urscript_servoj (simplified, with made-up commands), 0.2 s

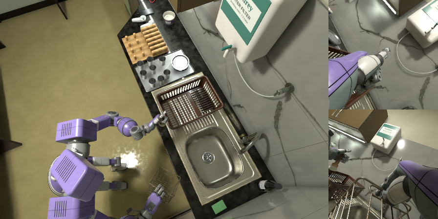R joints 40 25 11 126 78 -64 -24, 491 -140 1117, 50 57 -65, 44 48 76, 0, tips 16 50 120, 25 48 125, 5 39 120, -10 43 56. L joints 43 31 -23 126 146 65 -36, 584 219 1140, 95 -32 6, -31 -95 -5, 0, tips 65 -95 80, 22 -42 62, 5 -42 62, -12 -39 58. Torso joints 448. Base. Camera 537 -127 2293, 1 35 -94, 100 -9 -2
right: servoj([0.6978, 0.4426, 0.1871, 2.1945, 1.3581, -1.1223, -0.4170])
right: rq_move(255)
right: set_thumb([0.016, 0.050, 0.120])
right: set_index([0.025, 0.048, 0.125])
right: set_middle([0.005, 0.039, 0.120])
right: set_ring([-0.010, 0.043, 0.056])
left: servoj([0.7544, 0.5372, -0.4095, 2.1967, 2.5517, 1.1382, -0.6321])
left: rq_move(255)
left: set_thumb([0.065, -0.095, 0.080])
left: set_index([0.022, -0.042, 0.062])
left: set_middle([0.005, -0.042, 0.062])
left: set_ring([-0.012, -0.039, 0.058])
set_torso([0.448])
set_base([0.000, 0.000, 0.0000])

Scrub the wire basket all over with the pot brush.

right: servoj([0.7599, 0.3729, 0.0886, 2.1059, 1.3334, -1.0648, -0.4699])
right: set_thumb([0.026, 0.076, 0.103])
right: set_index([0.016, 0.025, 0.112])
right: set_middle([0.005, 0.040, 0.122])
left: servoj([0.7543, 0.5378, -0.4095, 2.1975, 2.5527, 1.1385, -0.6328])
left: set_thumb([0.064, -0.096, 0.080])
left: set_index([0.022, -0.044, 0.059])
left: set_middle([0.005, -0.044, 0.059])
left: set_ring([-0.012, -0.040, 0.055])
set_base([0.000, 0.000, 0.0001])
